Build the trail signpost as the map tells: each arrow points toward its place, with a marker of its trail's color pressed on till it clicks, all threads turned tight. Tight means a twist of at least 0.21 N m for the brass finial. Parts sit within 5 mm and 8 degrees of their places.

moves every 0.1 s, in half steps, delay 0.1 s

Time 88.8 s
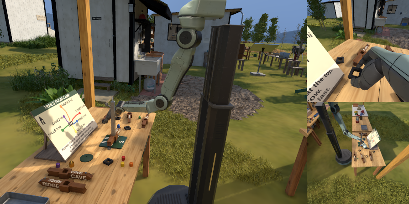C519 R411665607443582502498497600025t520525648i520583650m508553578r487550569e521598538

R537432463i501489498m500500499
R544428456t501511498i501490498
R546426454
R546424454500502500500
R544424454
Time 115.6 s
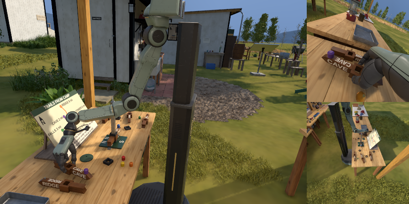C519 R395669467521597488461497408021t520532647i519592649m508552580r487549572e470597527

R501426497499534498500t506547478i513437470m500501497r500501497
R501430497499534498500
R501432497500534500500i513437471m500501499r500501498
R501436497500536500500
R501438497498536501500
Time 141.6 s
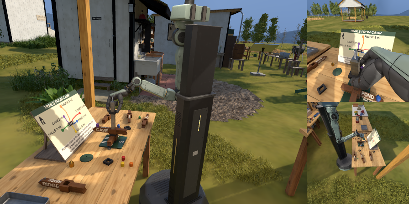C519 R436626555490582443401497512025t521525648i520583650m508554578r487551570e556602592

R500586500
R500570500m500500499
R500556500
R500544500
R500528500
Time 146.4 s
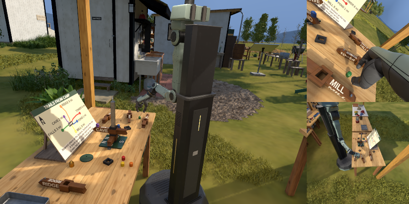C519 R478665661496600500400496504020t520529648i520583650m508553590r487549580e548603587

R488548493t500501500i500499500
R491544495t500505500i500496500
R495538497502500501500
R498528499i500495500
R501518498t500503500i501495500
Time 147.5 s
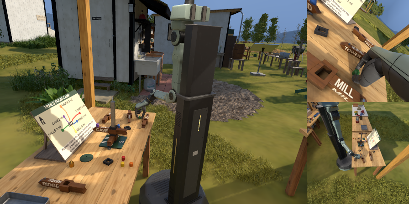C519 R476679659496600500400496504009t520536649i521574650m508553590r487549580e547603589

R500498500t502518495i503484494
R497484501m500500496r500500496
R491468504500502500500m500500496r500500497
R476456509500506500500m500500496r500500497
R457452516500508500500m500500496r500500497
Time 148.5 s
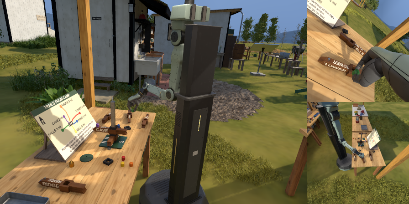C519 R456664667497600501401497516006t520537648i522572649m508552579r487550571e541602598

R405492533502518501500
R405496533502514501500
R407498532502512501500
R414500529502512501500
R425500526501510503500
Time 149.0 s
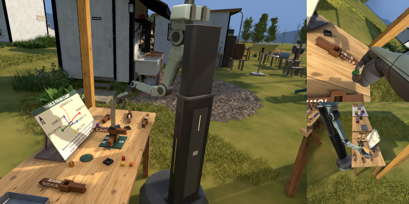C519 R429662676497600501405497531007t520537648i522572649m508553576r487551568e524598612

R440500522501508503500
R452500517502506501500
R467500512502504501500
R479500508
R491500504
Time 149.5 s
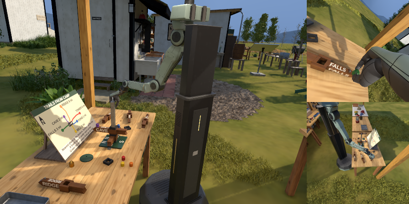C519 R413662681497600501407497537007t520537648i522572649m508553576r487551568e511592620

hold
hold
hold
hold
hold
hold
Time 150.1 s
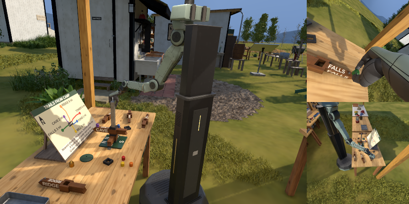C519 R412662682497600502407496538007t520537648i522572649m508553576r487551568e510591621

R496510495
R490520489
R488520488
R489518491
R494518494
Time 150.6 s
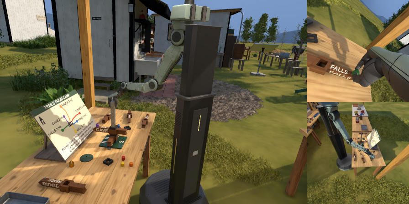C519 R410666680497600502407496538007t520537648i522572649m508553576r487551568e508591621

R499516497
R500514500t503517495i501486496m500501500r500501500
R500512500
R500508500
hold
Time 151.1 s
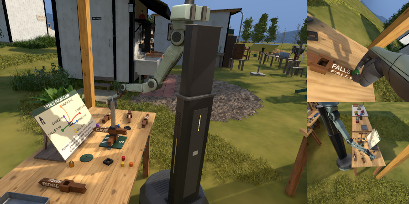C519 R409670679497600502407496538007t520538648i521573650m508554576r487552568e507590621

hold
R502504501t504529489i506471488m500499502r500500501
R500510500t507546476i510455474
R500516500t508551471i512451468m500500501
R503522499t508553470i512450468m500501499
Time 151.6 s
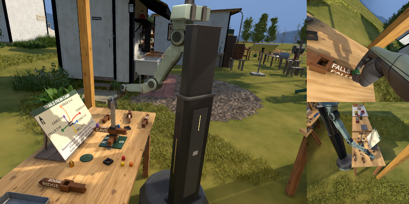C519 R409671679496600502407496538005t521539648i521572650m508553577r487552568e507590622

R503528499r500500499
R500532500t507550471i512448467
R500532500
hold
hold
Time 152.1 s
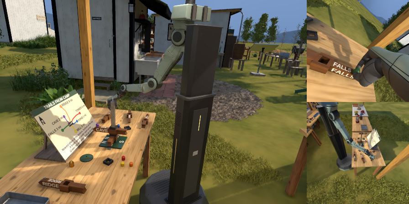C519 R409671679495600502407495537002t521545645i521577650m508554576r487552568e506589622

R504530498t506544475
Rt505534482i511446474
R506514499t502511496i504471493
R506500499t500493503i501494500
R504498500t500494502
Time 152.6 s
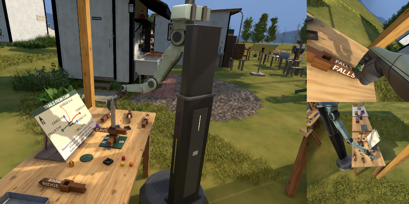C519 R409671679495600502407495537000t521551644i519585651m508554576r487552568e506589622

R502502501499502497500i500499500
R500502500t500499499
Rt500499499i500501499
R499486497t500497499i500503499
R500470493500498500500t500499499i500501499
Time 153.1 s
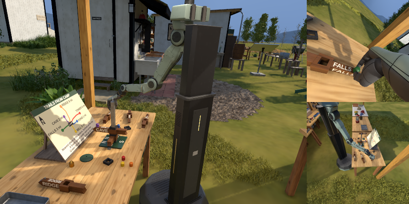C519 R410671679497600502408497538005t521545644i520585650m508554576r487552568e507590622

R499466471497494501500t500493501i500504500m500499503r500499502
R499468448494490501500t499485503i500506500m500499507r500498506
R498474431493486503500t499480504i500509500r500499506
R497482425492482502500t499480503i500510500m499500507r500499507
R497488432492482502500t500485502m499500506r500499506
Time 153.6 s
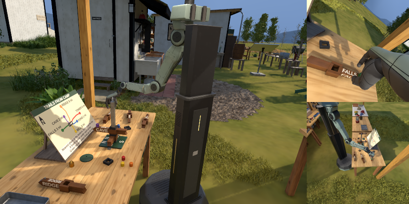C519 R409663666495600498405496530026t520528647i520593650m508553583r487550573e512593616

R496490446493484500500t500491501m500499506r500499505
R498494461493488500500i499500500r500499503
R499494476494492501500i500498500
R500498486
hold
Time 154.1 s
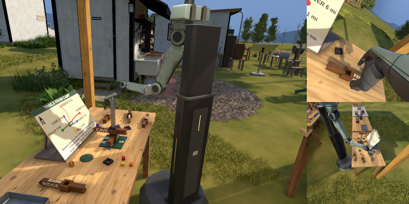C519 R408660654495600492402497519040t520516649i519597650m508552589r487548579e514595612

hold
hold
hold
R495516497500496500500
R490532494500492500500
R485542491500490500500
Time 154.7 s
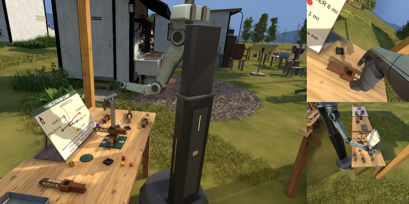C519 R408663653495600492401497517039t520516649i520596650m508552589r487548579e513595612

R484548492502488501500t500502500i500498500
R489548495502492501500t500505500i500495500
R495540497500496500500i500495500
R498528499t500504500i500495500
R500518500t500504500i500495500
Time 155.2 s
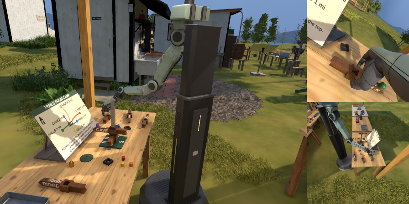C519 R405675652496600491400497509033t520520649i520592650m508552589r487548579e507592616

Ri500495500
R500502500t500503500i500495500
Rt500504500i500501500
Rt500510498i501490498
Rt503532492i505469491m500500497r500500497
Rt505549480i509450478m500499496r500500496
R500496500t506554476i510446474
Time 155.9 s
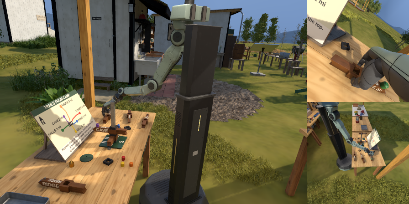C519 R405677652496600492400497509025t520526648i520587650m508552589r487548579e506591616

R501484498500496500500t506555475i510445473m500500496r500500497
R502470497500492500500i511445472m500500496r500500497
R503464492500484500500t507551477i511442472m500500496r500500497
R505466489500478500500i512441471m500500496r500501497
R506472487500472500500m500500496r500501497
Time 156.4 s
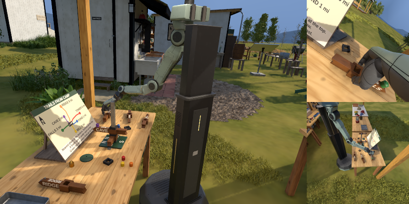C519 R405671651497600492400497502021t519531647i519590649m508552582r487548573e507592616

R508478484500466500500
R508484484500464500500i512440472m500501497r500501497
R508486484498466499500
R508488484498466499500
R509490485498466499500t506548478m500502499r500502499
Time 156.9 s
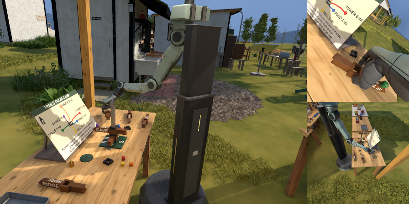C519 R407666646499600491404497472021t520531647i519591649m508553577r487550569e505590619

R511492483498466499500
R513492480500466500500
R515494479500466500500
R515496479498466499500
R518498478498466499500
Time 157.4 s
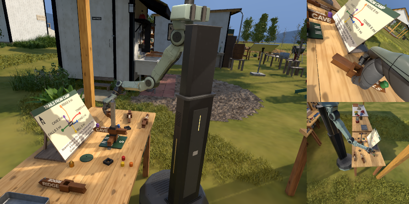C519 R411664641502600492419497442022t520531647i519591649m508554576r487552568e500587622

R519500477500464500500
R523502474500464500500
R526502474498466499500
R526500474498466499500
R526498474501466498500
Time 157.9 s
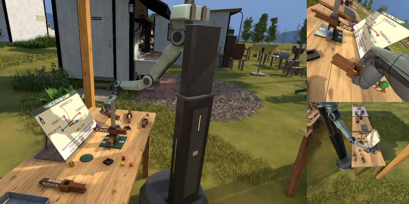C519 R417664634505600492443496418022t520531647i519591649m508554576r487552568e497584623

R528498473501466498500
R530498474500466500500
R530498474498466499500
R530498474498466499500
R530496474500466500500
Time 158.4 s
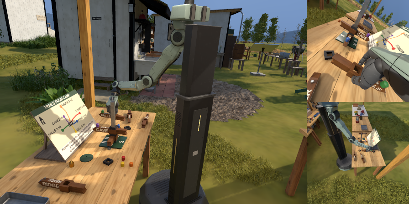C519 R425664627507600495474497404022t520531647i519591649m508554576r487552568e495584620

R531496472501466498500
R529496476499468497500
R525496478498472499500
R520496482500478500500
R517498487500484500500
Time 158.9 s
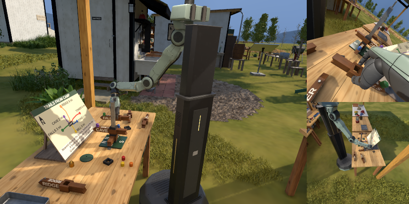C519 R433663620509600497505497400022t520531647i519591649m508554576r487552568e496586616

R512498491498488499500
R509498494499492497500
R502498497501496498500
hold
hold
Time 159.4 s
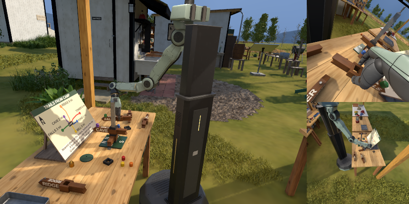C519 R436663618510600498515497401022t520531647i519591649m508554576r487552568e497587614

hold
hold
R502514501
R501528503
R500538504500498500500
R500540504
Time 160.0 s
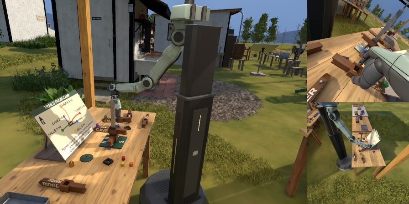C519 R436667618510600498515497401022t520531647i519591649m508554576r487552568e495586615

R500538504500498500500
R500534504
R501522503501498503500
R501512503
R500504500500500500500t505548478
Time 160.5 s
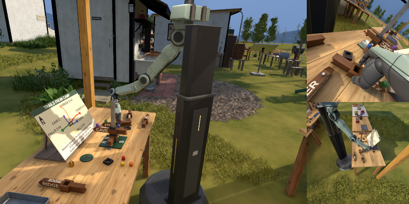C519 R436677619509600499518497402022t520531647i519591649m508554576r487552568e489581618

R500500500
hold
hold
R500498500t504538486i509451483
R500496500t501513497i502482497
Rt501500500i500501500
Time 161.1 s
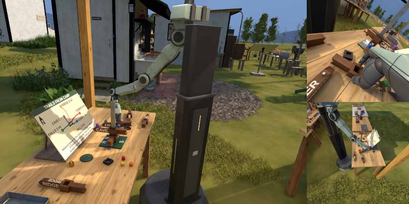C519 R436677619510600498517497402023t519531647i519591649m508554576r487552568e489581618

Rt500501500
Rt500501499i500502500
R500496500i500501500
R499482502500502500500t500498499i500502500
R500466504499506502500t500497500i500504500m500500501r500500501
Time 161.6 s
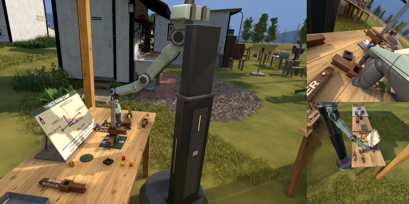C519 R436676619510600499517497402027t519528648i519593649m508554576r487552568e489581618

R498458511500514504500t500490500i500508500m500499506r500498505
R495456516500522504500t500489501m500500507r500497508
R494464522499530506500i501503501m500500507r500497508
R493476526500534507500i501499501m500500506r500499506
R493486526502536508500m500499505r500500504
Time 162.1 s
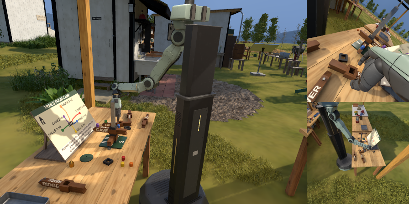C519 R434666623505600497501497400042t519517648i519601649m508554583r487549575e499588616

R491490525502536508500i500497500m500499505
R490494527502536508500
R490496527500536507500i500497500
R493500526501536506500
R493498526502538504500
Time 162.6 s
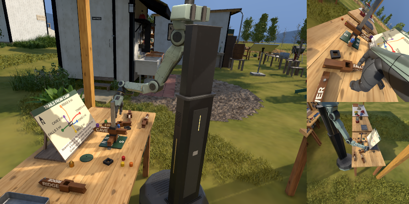C519 R432663630497600498467497406041t519516648i520598650m508553589r487549579e509593616

R495498527502538504500
R495498527501536503500
R495498527500536500500
R492498528500536500500
R494500529498536499500
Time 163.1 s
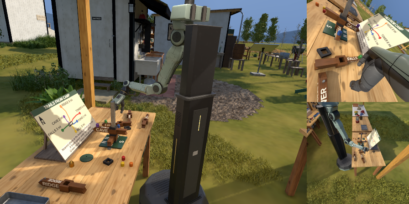C519 R430662638495600500435497424040t519516648i520597650m508553590r487549579e517596614

R497498528499536497500
R497498528499536497500
R495498527497536498500
R497498528496536500500
R495498530496536500500
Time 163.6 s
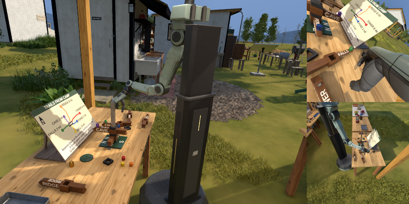C519 R428662646497600499413497451040t519516648i520597650m508553590r487549579e520597612

R497498528495536497500
R498498527495534497500
R499498525494532499500
R500498523496528500500
R499500521497522501500
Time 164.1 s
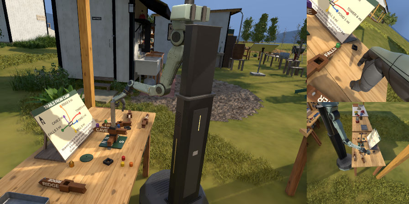C519 R428661654498600493401497483040t519516648i520597650m508553590r487549579e523598612

R498500515497518501500
R498498511497514501500
R499498506498508499500
R501500503500504500500
hold
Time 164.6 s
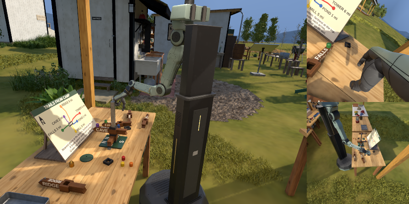C519 R427661658497600491400497499040t519516648i520597650m508553590r487549579e523598611

R500500500
hold
B500500500
B494500502
B483500505
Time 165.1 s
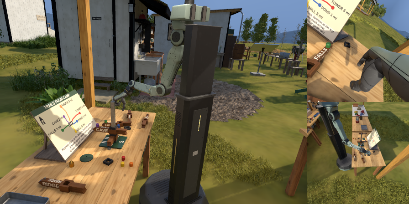C519 R427661658497600491400497500040t519516648i520597650m508553590r487549579e524598611

Rr500499501 B470500512
B460499521
R502494492 B453498526
B448497526
B446497523
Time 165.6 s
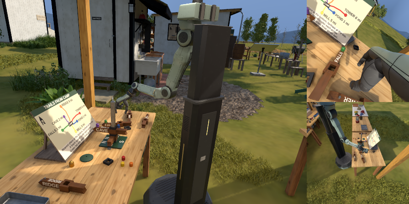C519 R437661637497600491400497498040t519516648i520597650m508553590r487548580e533598596

B447497520
R502500501 B452497517
B459497514
B468497510
B478497506
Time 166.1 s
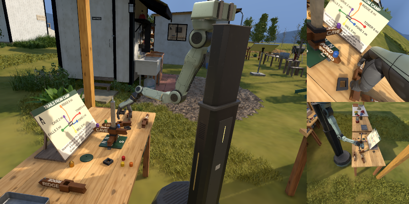C519 R448661608497600491400497492040t519516648i520597650m508553590r487548580e546598571

hold
R499502504
hold
hold
hold
